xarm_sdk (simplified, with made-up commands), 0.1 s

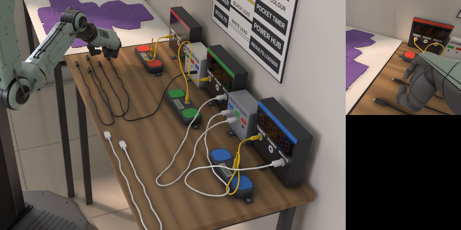R 80 494 816, -32 29 -90, 68 73 0, 8, tips 22 37 128, 24 76 130, 8 52 89, -13 48 80. Base. Camera 1005 -902 1702, -34 75 -57, 90 43 4
arm.set_servo_cartesian([80.4, 494.1, 816.2, -179.8, -25.7, 136.8])
arm.set_gripper_position(62)
arm.move_thumb(22.2, 36.9, 128.3)
arm.move_index(23.5, 76.3, 130.0)
arm.move_middle(8.3, 52.4, 89.4)
arm.move_ring(-13.3, 48.3, 79.7)
base.move(0.0, 0.0, 0.0)

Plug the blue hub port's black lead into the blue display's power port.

arm.set_servo_cartesian([81.5, 502.6, 807.1, -179.8, -25.6, 137.3])
arm.set_gripper_position(63)
arm.move_thumb(23.0, 37.3, 128.3)
arm.move_index(23.5, 75.4, 130.2)
arm.move_middle(8.3, 52.5, 89.5)
arm.move_ring(-13.2, 48.8, 79.1)
